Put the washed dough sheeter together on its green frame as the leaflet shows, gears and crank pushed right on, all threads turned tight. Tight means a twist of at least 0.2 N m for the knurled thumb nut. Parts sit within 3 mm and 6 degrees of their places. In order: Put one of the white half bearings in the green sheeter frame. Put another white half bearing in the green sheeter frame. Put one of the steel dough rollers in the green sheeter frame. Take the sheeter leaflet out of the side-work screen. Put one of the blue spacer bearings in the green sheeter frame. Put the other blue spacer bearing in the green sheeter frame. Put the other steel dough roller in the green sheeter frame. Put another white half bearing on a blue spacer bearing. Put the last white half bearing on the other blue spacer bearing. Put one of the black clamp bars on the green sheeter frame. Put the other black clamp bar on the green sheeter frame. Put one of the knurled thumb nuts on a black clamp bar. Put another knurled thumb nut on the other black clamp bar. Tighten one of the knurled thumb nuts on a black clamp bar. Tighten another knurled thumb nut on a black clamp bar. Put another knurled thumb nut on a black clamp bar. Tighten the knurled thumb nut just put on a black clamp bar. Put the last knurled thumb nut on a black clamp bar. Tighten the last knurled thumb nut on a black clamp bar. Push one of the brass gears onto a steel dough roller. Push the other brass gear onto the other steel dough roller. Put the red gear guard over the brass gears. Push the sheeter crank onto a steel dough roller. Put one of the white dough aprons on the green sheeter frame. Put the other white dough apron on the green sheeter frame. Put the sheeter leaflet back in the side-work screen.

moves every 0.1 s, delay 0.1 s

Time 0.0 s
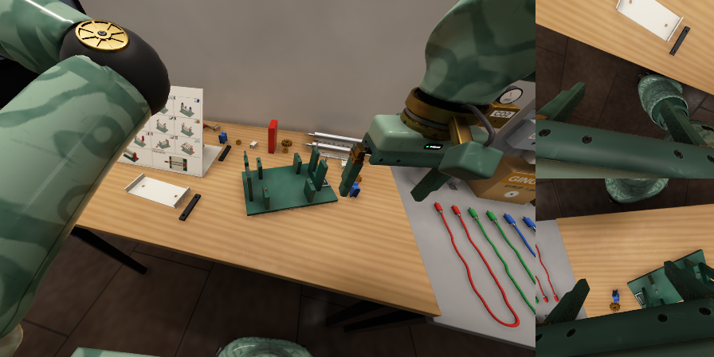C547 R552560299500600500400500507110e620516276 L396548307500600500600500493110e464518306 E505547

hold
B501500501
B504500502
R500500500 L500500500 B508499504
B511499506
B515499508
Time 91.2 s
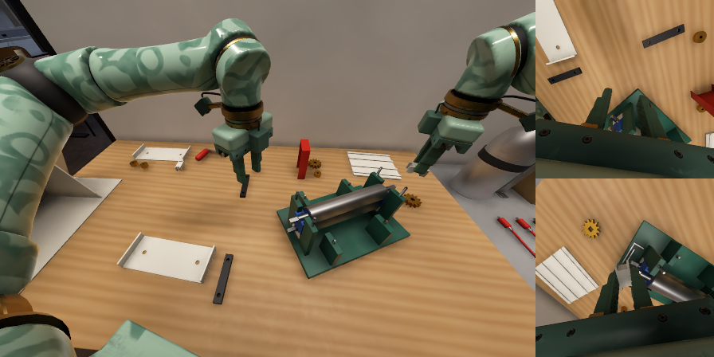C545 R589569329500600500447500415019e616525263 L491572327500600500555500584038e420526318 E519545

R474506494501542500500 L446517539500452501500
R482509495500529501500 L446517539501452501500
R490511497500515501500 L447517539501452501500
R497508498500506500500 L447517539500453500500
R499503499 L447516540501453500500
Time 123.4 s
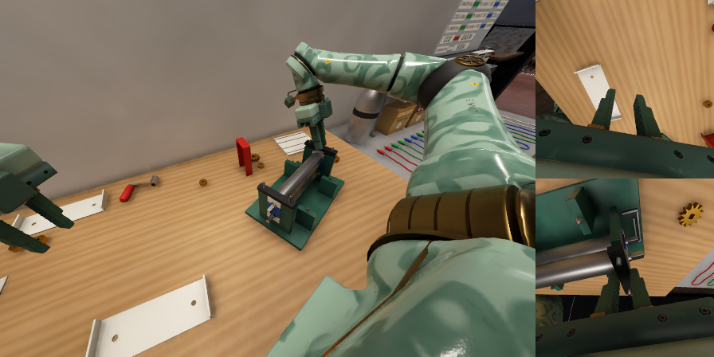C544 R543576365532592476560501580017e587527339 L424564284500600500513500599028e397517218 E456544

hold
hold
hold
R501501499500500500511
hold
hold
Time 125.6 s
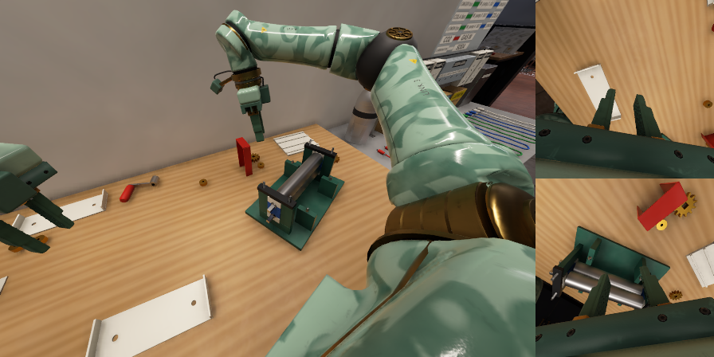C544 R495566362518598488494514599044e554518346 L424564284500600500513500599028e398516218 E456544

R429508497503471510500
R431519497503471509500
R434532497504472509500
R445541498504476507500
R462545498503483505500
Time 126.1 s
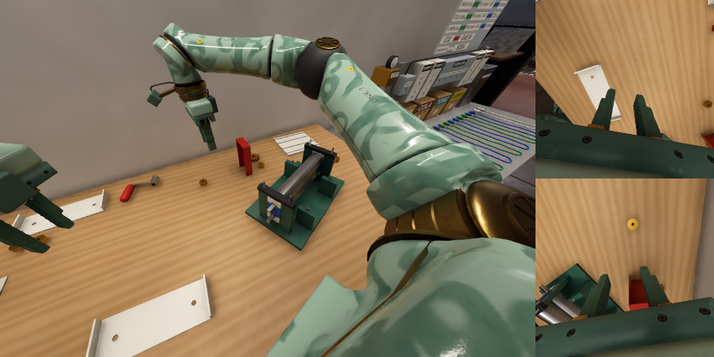C544 R459574360505600497444505582044e526523343 L424564284500600500513500599028e398516218 E456544

R479546499502491504500
R492544500
R499536501501499501500
R501524500
R500513500
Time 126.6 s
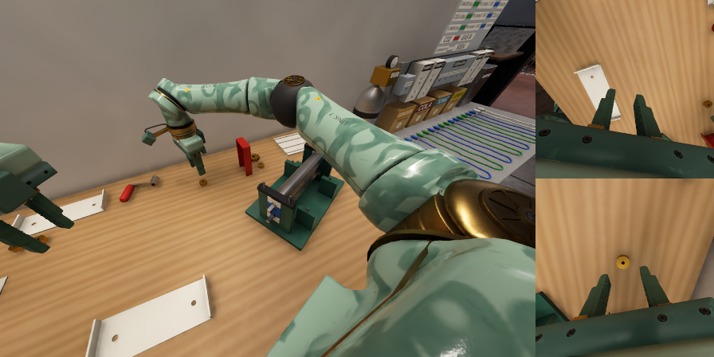C544 R448596359501600500431500572044e517536341 L424564284500600500513500599028e397517217 E456544

hold
hold
hold
R502507497
R503514496499500501500
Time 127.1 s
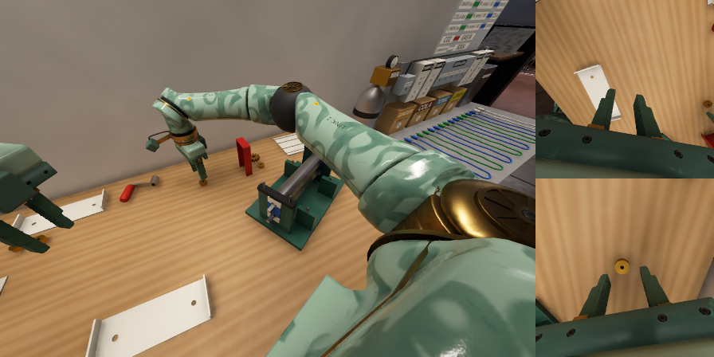C544 R447600359500600501431500572044e517538341 L424564284500600500513500599028e397517218 E456544

R502518497
R501518499
R500516499
R500512499
R501506499
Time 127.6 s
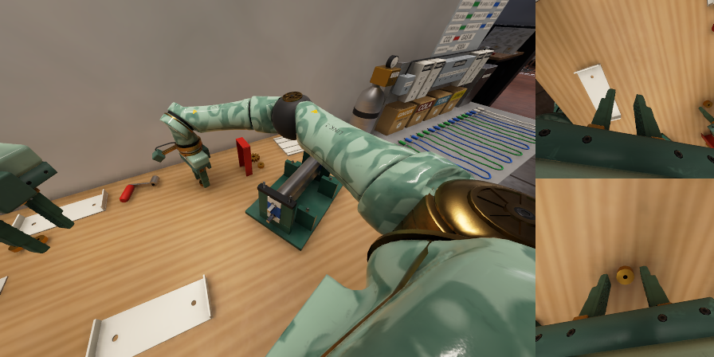C544 R448608358500600500431500572044e518543342 L424564284500600500513500599028e397517218 E456544

hold
hold
R500499500500500500472
hold
hold
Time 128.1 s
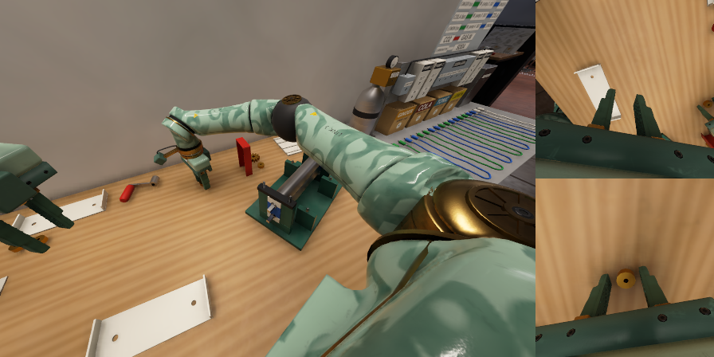C544 R448610358500600500431500572027e518544342 L424564284500600500513500599028e397517218 E456544

hold
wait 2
R500485499
R500469500
R500456500
R501449499500501500500
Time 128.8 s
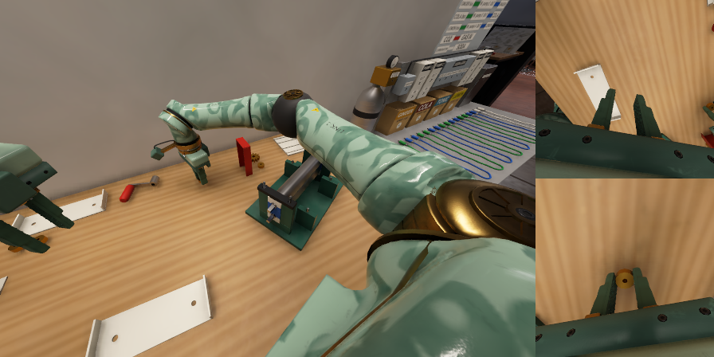C544 R448606358499600500431500572025e519540342 L424564284500600500513500599028e398516217 E456544

R500441499
R500436500
R500442499
R501454499
R500473500
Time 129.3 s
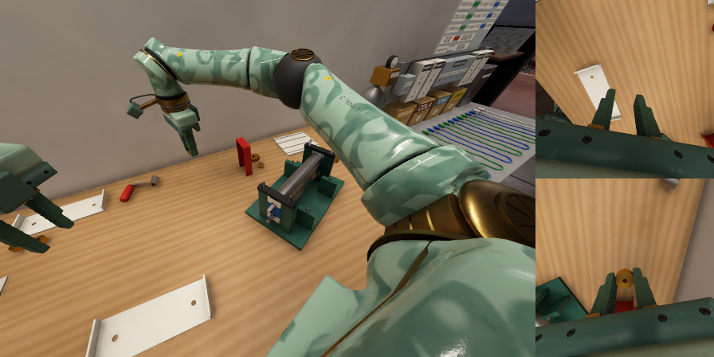C544 R448574358499600500431500573025e519523340 L424564284500600500513500599028e397517218 E456544

R500489500
R500497500
hold
hold
hold
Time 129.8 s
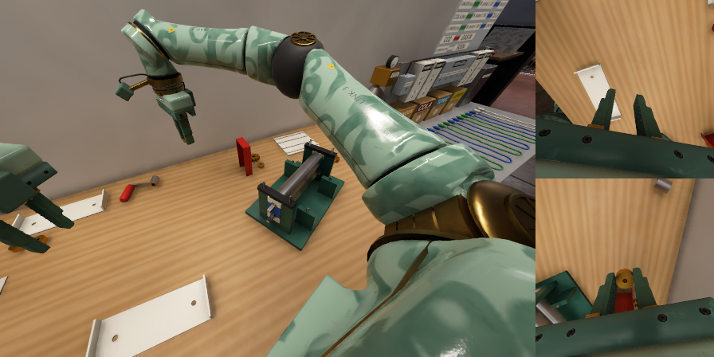C544 R448567358499600500431500572025e518519338 L424564284500600500513500599028e398517218 E456544

B500498496
B499493482
B498486464
B496479449
B495475441
B496475440
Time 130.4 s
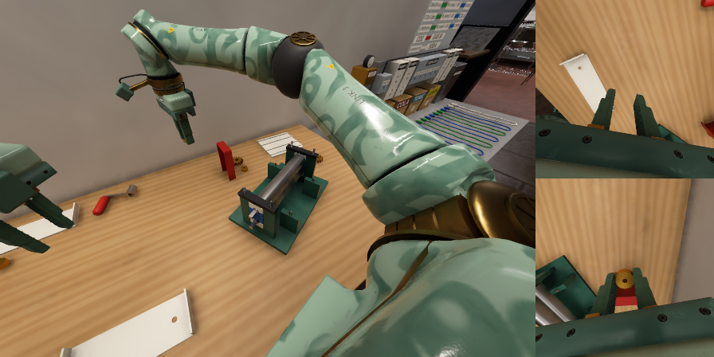C544 R448567358500600500431500573025e518519338 L424564284500600500513500599028e398517218 E456544

B496478446
B497483459
R500499498 B499491477
hold
hold
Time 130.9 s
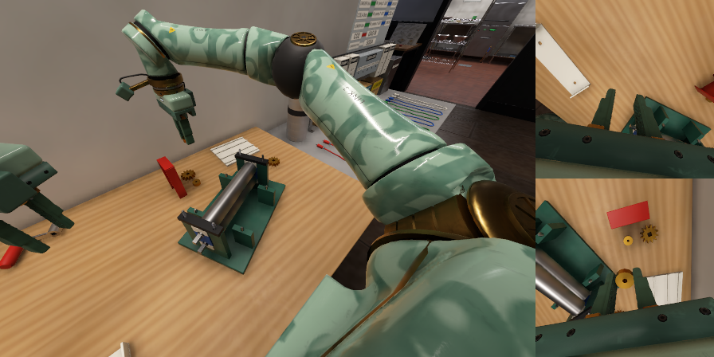C544 R448567358499600499431500573025e517519338 L424564284500600500513500599028e397516217 E456544

hold
hold
hold
hold
hold
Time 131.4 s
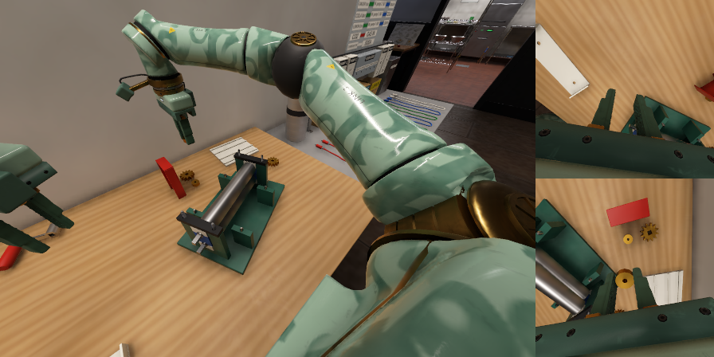C544 R448567358499600500431500573025e518519338 L424564284500600500513500599028e397517217 E456544

hold
hold
E503500
E521499
E550498
E585497
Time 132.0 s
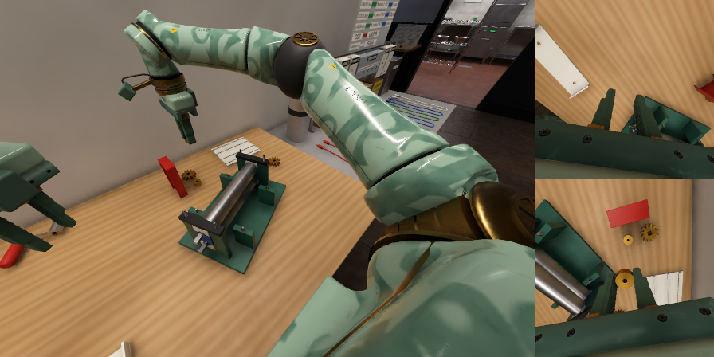C544 R451567359499600500433500574025e520519338 L425564286500600500515500599028e397517220 E457544

E612496
E624496
E619496
E597497
E562498
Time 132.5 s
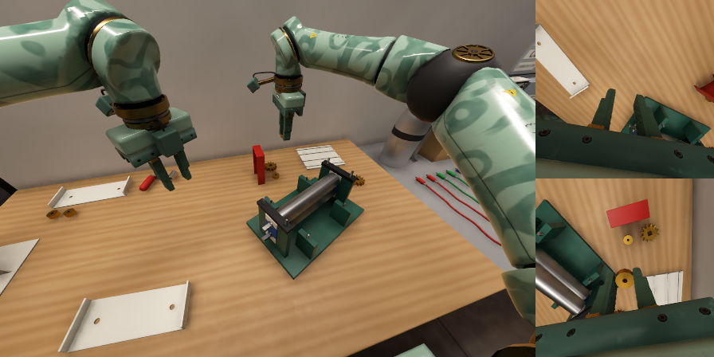C543 R524568369499600500480500598025e573520315 L465564319500600500564500577028e407517277 E488543

hold
hold
hold
hold
hold
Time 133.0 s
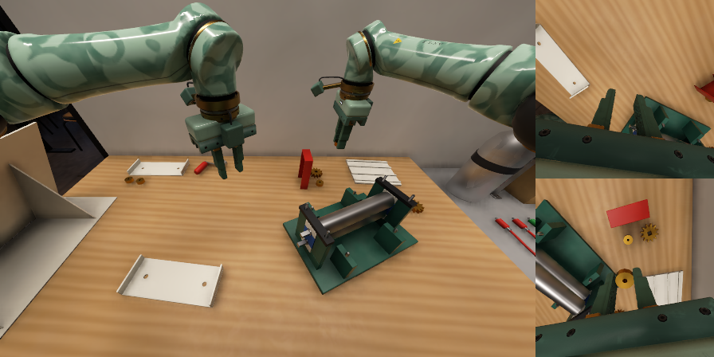C542 R554568362499600500502500600025e589520299 L485564326500600500579500562028e419517297 E501542

hold
R505499492500493500500 L492502503500498501516
R512499482500483500500 L481506508500496502500
R522499468500470500500 L465511514501493503500
R531499456499458500500 L451515520502490505500
R536499448498451500500 L442518524502488506500
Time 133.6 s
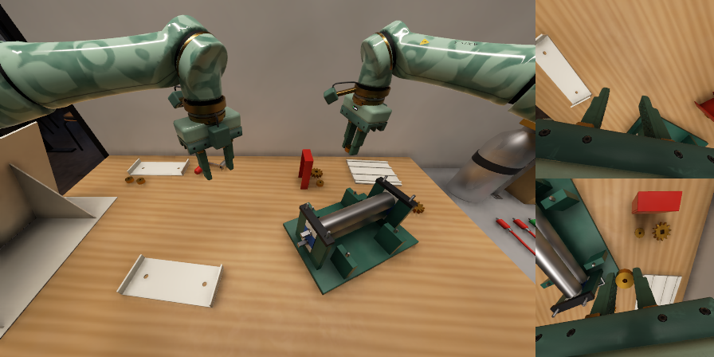C542 R560568353500600501470498595025e599519294 L474568330497600501574502567044e414518295 E501542

R538499445498448500500 L440519526502487506500
R538500444498447500500 L439520526502487506500
R537500446499449500500 L439520526503487506500
R530500455499458500500 L438519526504487506500
R522502466498468500500 L438519526504487507500
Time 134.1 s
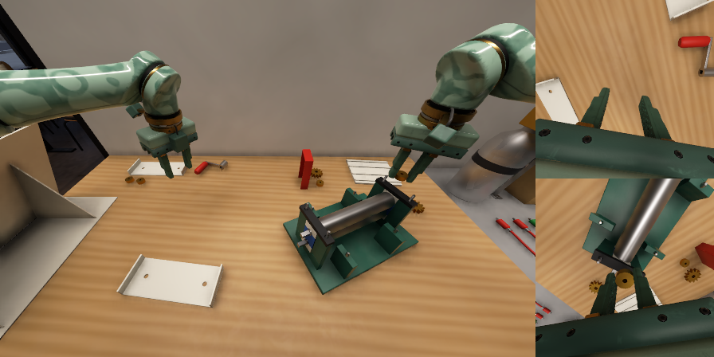C542 R579568328499600502409498541025e626519272 L445577343487599502558506582044e402522290 E501542

R512504481498482499500 L438520527504487507500
R505505493499493499500 L438520527504487506500
L438519527504487506500
L439519526505487506500
L440519526506488506500
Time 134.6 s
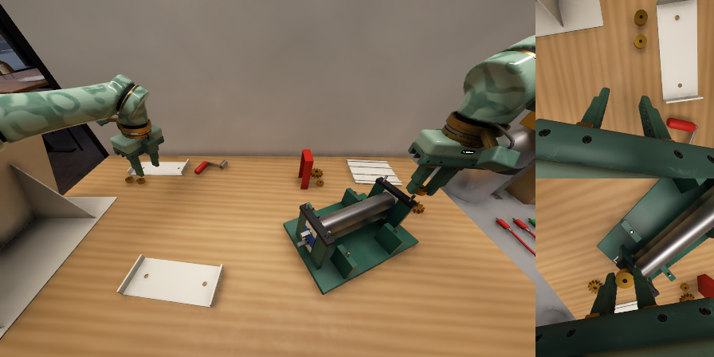C542 R585570319499600500401499511025e633521263 L409589358475597503533505594044e398528288 E501542

L441519525506489506500
L451518521505490505500
L463516516504493504500
L479513510
L490510504501499502500
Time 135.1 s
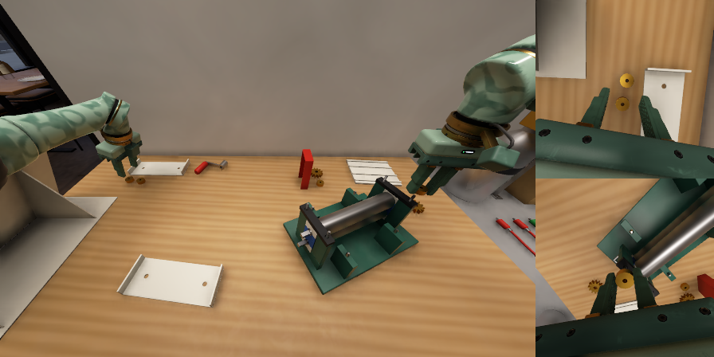C542 R585570319499600500401499511025e632521263 L384599368467594505517501599044e403537293 E501542

L497505501
hold
L500500500501500500500
hold
hold
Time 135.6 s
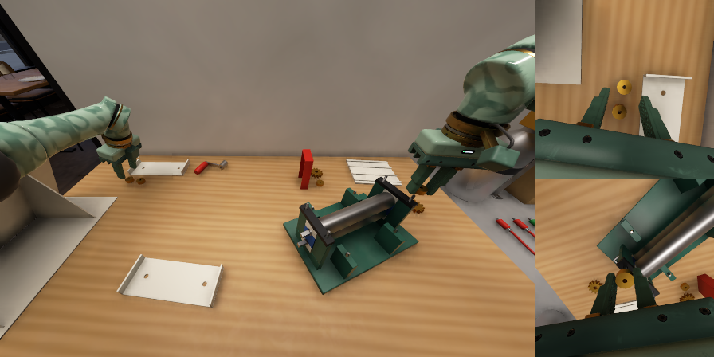C542 R585570319499600500401499511025e632521263 L382601369466594505516500599044e404540294 E501542

L498506500
L496513500
L494518500
L494518500
L495515500
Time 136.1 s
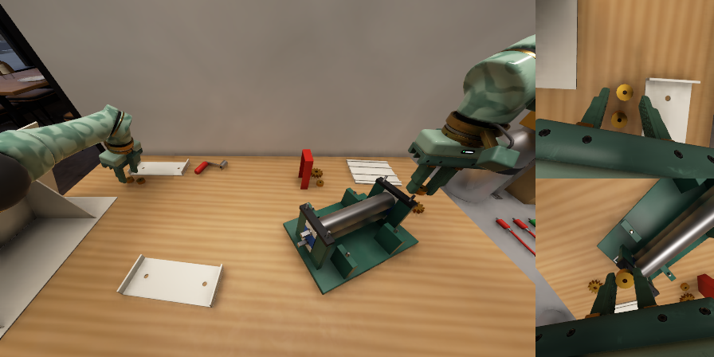C542 R585570319499600500401499511025e632521263 L380607369466594505516500599044e405543294 E501542

L496510500
L498504500
hold
L500500500
L500500500500500499472
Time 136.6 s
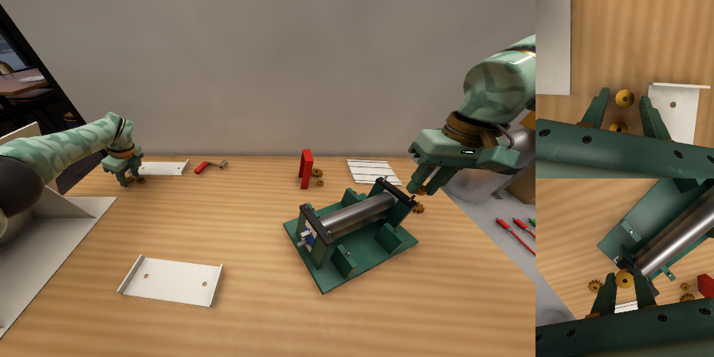C542 R585570319499600500401499511025e632521263 L379611369466594506516500599044e407546295 E501542

hold
hold
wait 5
L500498499
hold
hold
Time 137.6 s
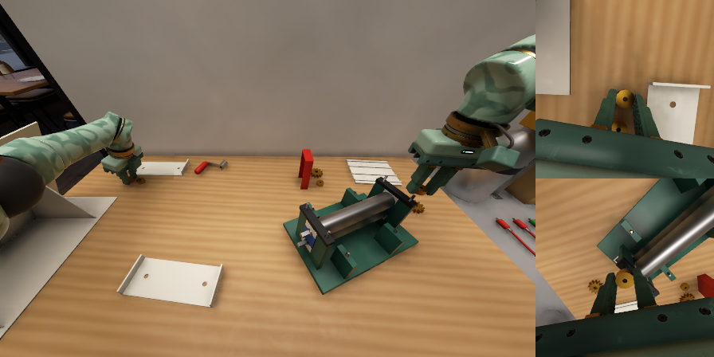C542 R585570319499600500401499511025e632521263 L379611369467594506516500599025e407546295 E501542

hold
L504488498501498500500
L510478495501495499500
L525477487503487496500
L541484479505479494500
L552487473505473492500e479490485
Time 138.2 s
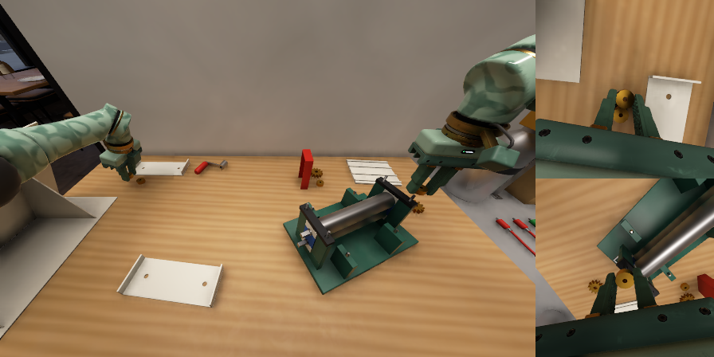C542 R585570319499600500401499511025e632521263 L384604367468595505507497600025e402540293 E501542

L559486470505469491500
L562485469505467491500
L562485469504467491500
L562485469503467491500
L563485469502466492500
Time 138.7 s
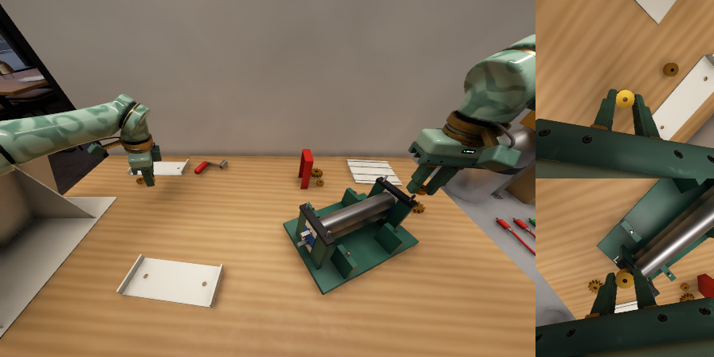C542 R585569319499600500401499511025e632521263 L415597352480598502453489588024e394536286 E501542

L563485469501466492500
L563485469500466492500
L563485469499467493500
L563485469498467493500
L563485469497466493500
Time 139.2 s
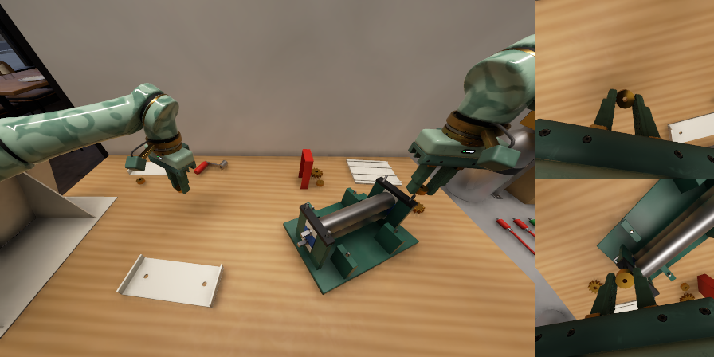C542 R585569319499600500401499511025e632521263 L447589337494600497410496544024e398537289 E501542

L563485469496466494500e525516516
L563485468496466494500
L563485468495467494500
L563485469494467494500
L563485469493467495500
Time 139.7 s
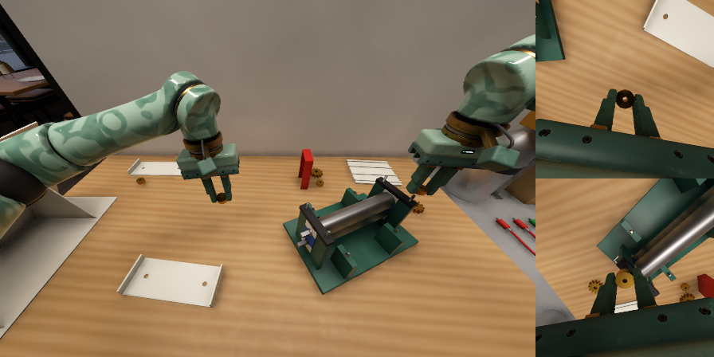C542 R585570319499600500401499511025e632521263 L480581321508599493402507484024e411544298 E501542

L563485469492467495500
L563484469491467495500
L562484469490467496500
L561485470490469496500e557517502
L554487473491472497500e551514499
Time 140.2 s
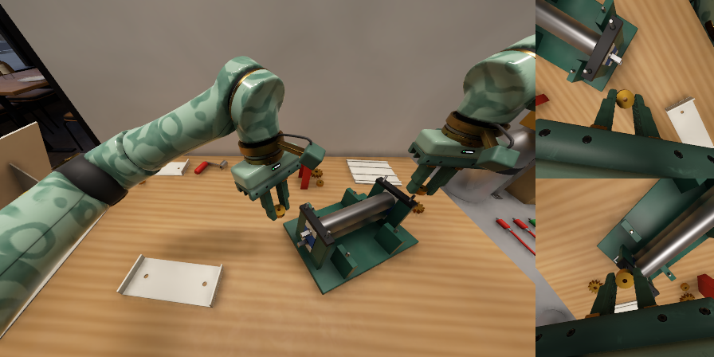C542 R585570319499600500401499511025e632521263 L513573306522597489430508429024e437551304 E501542

L544490478492477497500e538506498
R500499499 L527497486495486498500e521503498
L512503493497494499500
L504503498499498499500
L501501499
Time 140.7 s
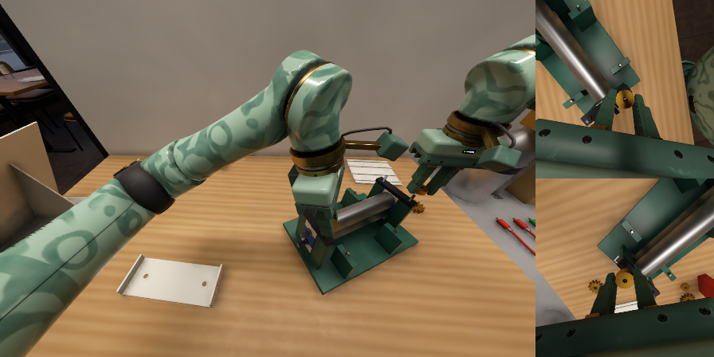C542 R585569319499600501401499511025e632521263 L533570297530594486458500409025e454555304 E501542

hold
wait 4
L499500500
hold
hold
hold
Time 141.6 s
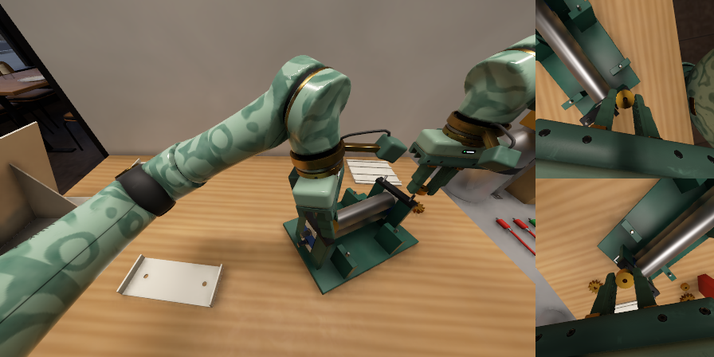C542 R585570319499600500401499511025e632521263 L533571297531594486458500409025e454556304 E501542

R499501500 L501501499
R499503500 L501503499
R499504500 L501504499501500500500
R499504500 L500504499
R499504499 L500504499
R499505499 L500505500
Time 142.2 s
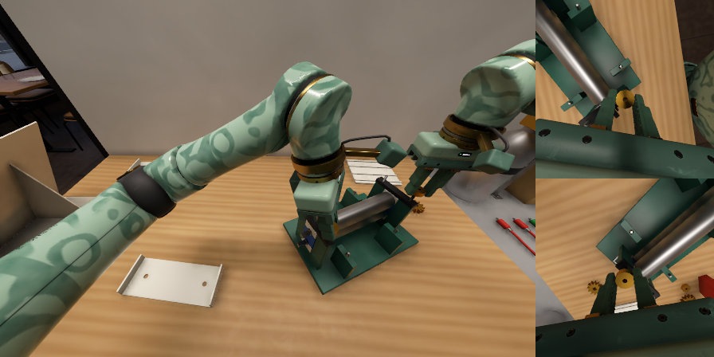C542 R585571319499600500401499512025e632521264 L533572296531594487458501409025e454557304 E501542

R500505499 L500506500
R500505499 L500507499
R500506499 L500506499
R499507500500502500500 L500504500
R500504500500512500500
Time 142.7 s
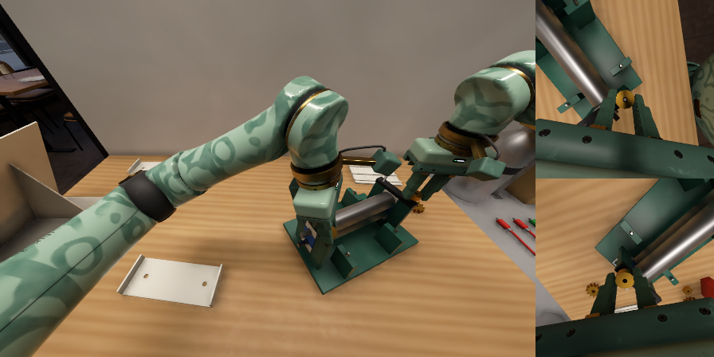C542 R585574319499600501401499511025e633523264 L533576296531594487458501409024e453559303 E501542

R499501500500526500500 L500501500
R499501500500543500500
R499501500500555501500
R499501499501560501500
R499501499501561501500
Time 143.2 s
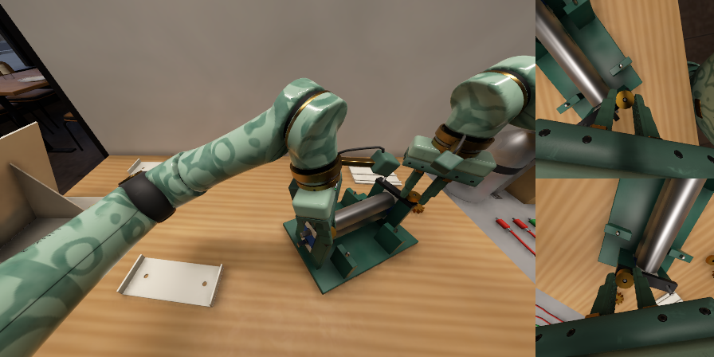C542 R585575319500600500423499564025e633525265 L533576297531594487458501409024e453559303 E501542

R500501499500561501500
R500501499500562501500
R500501499500562501500e501502500
R500501499500562501500
R499501499500561501500
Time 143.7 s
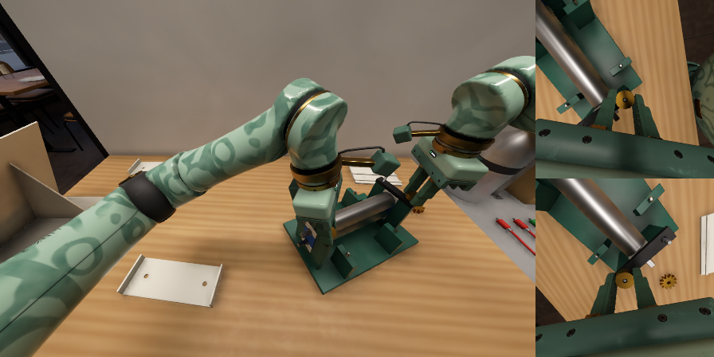C542 R585575319499600501524499597025e633527265 L533576296531594487458501409024e453559303 E501542

R499501499499561501500
R499501498499561501500
R499501498499562501500
R499501498500562501500
R499501498500562501500
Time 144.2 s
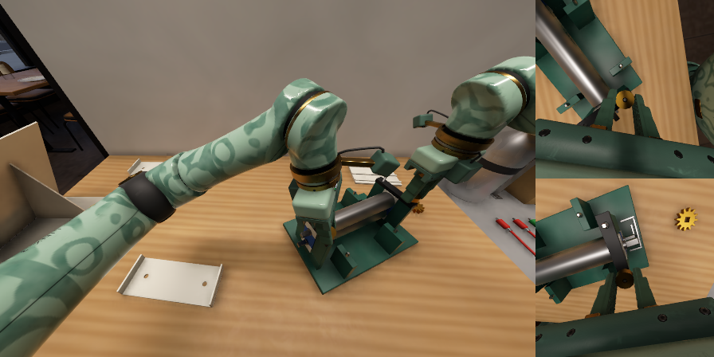C542 R585576320499600501598500521025e633530265 L533576297531594487458501409024e453559303 E501542

R499501498499562501500
R499501498499562501500
R499501499500561501500
R499501499500561501490e499504502
R499501499500561501500
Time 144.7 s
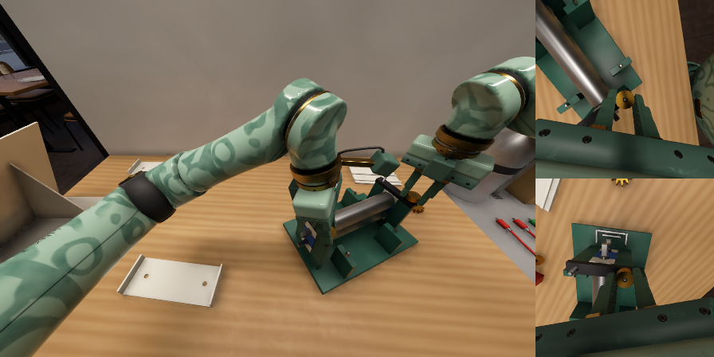C542 R585576319499600501569501428024e634534266 L533576297531594487458501409024e453559303 E501542

R499501499500561501500
R499501499500562501500
R499501499500562501500
R499501499500561501500
R499501499500559501500
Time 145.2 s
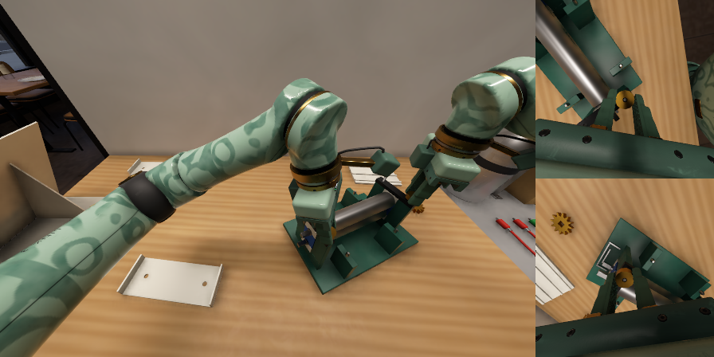C542 R585576319500600501455501411024e633537267 L533576297531594487458501409024e453559303 E501542

R499501499500550501500
R499501498500537501500
R499501498500520501500e501500498
hold
hold
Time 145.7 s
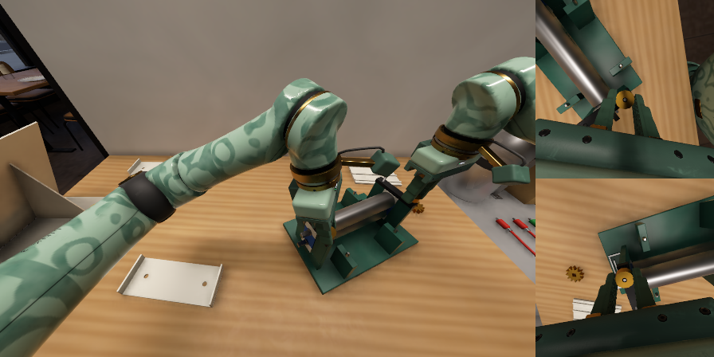C542 R585576319500600501406500467024e633539267 L533576297531594487458501409024e453559303 E501542

hold
L500501500500500500510
L500501500500500500509
hold
hold
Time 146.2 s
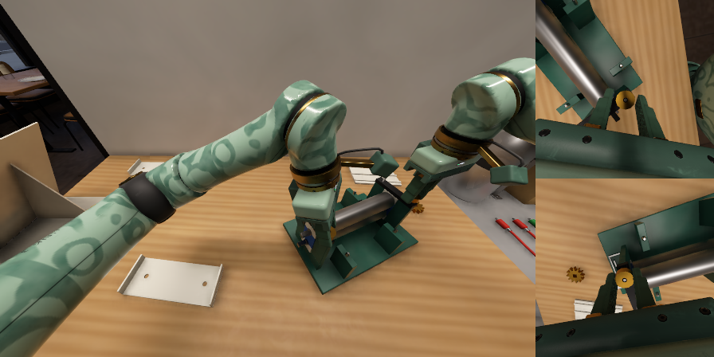C542 R585576319500600501405500468024e633539267 L533577297531594487458501409033e453559303 E501542

L499500499501500503500
L499500499504500508500
L500499499507500514500
L500499499509500520500e522454502
L499500500508500519500
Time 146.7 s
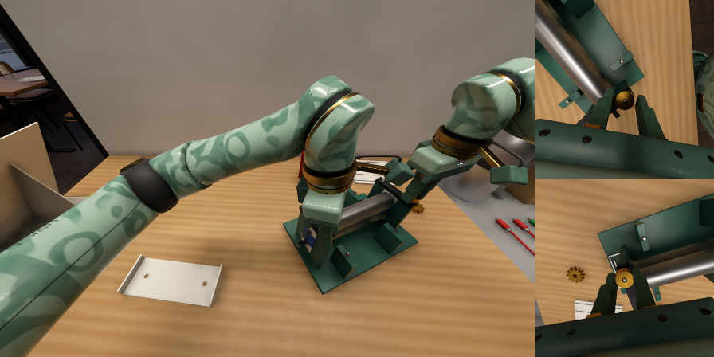C542 R585576319500600501405500468024e633539267 L533577297516598493458501409033e457553304 E501542

L499499500505500512500
L499499500502500506483
L499499499501500502500
hold
hold
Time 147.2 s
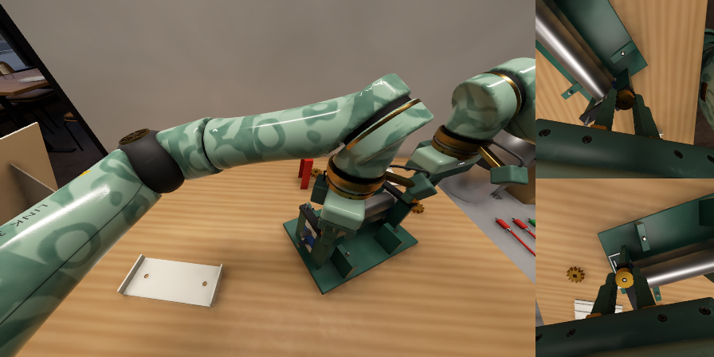C542 R585576319500600501405500468024e633539267 L533577297500600500458500409024e464540303 E501542

L500500500500508500500
L500500500500522500500
L500500500500538499490
L500499500500551499500
L500499500500558499500
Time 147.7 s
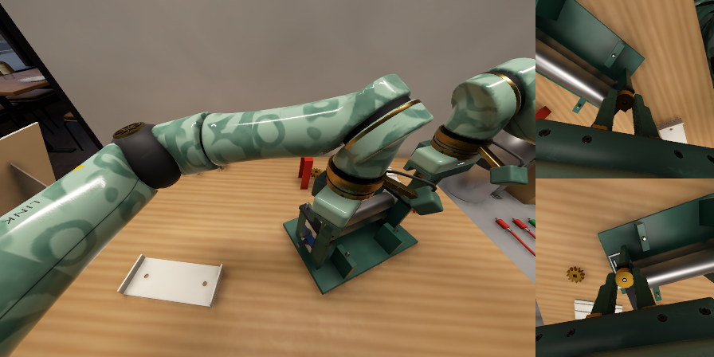C542 R585576320500600501405500468024e633539267 L533577297500600499432499426024e463538304 E501542

L500499500500560499500
L500499500500561499500e499487499
L500499500501561499500
L500499500500561499500
L500499500500561499500
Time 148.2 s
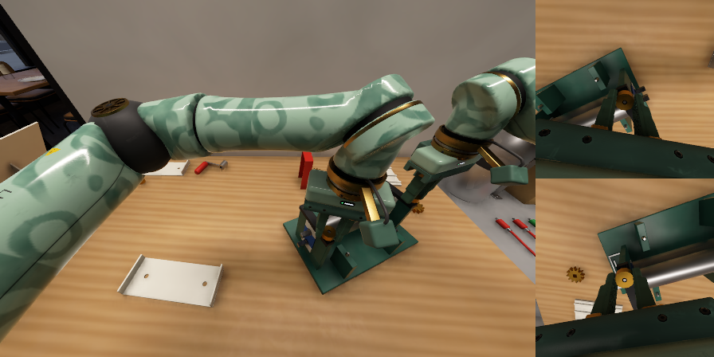C542 R585576319500600501405500468024e633539267 L533577297500600500407500537023e462530303 E501542

L500499500500561499500
L500499500500561499500e498492499
L500499500500561498500
L500499500499561498500
L500499500499561499500
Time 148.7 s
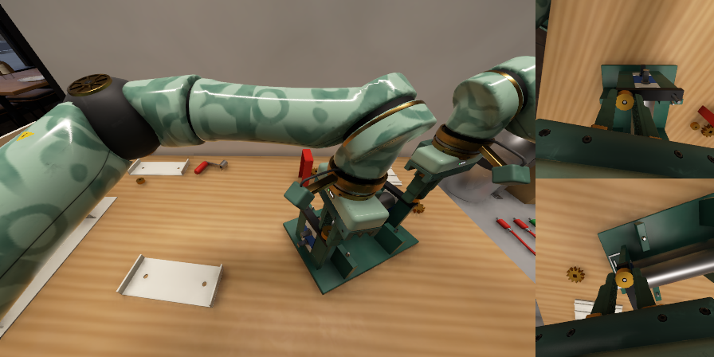C542 R585575319500600501405500468024e633539267 L533577296500600500493500600023e461524302 E501542

L500499500500561499500
L500499500500560499500
L500499500500560500500
L500499500500561500500e500494498
L500499500500561499500
